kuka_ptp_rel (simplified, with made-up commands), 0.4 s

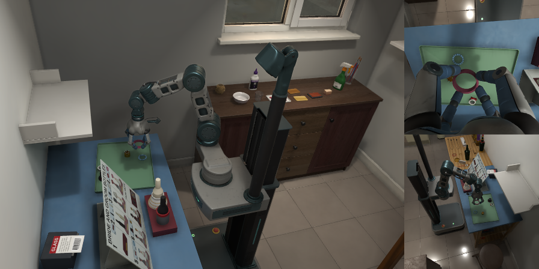R joints 91 -71 12 114 1 54 -62, 380 -284 151, 0 -1 -100, 74 67 0, 49, tips 0 -45 157, 25 0 157, 0 24 157, -42 0 157. Torso joints 590. Base. Camera 543 1027 1211, -28 -75 -60, -95 29 8

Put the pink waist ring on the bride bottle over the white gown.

PTP_REL {A1 -4.96, A2 -9.41, A3 -11.28, A4 7.62, A5 -0.34, A6 3.76, A7 13.08}
GRIP(34.7)
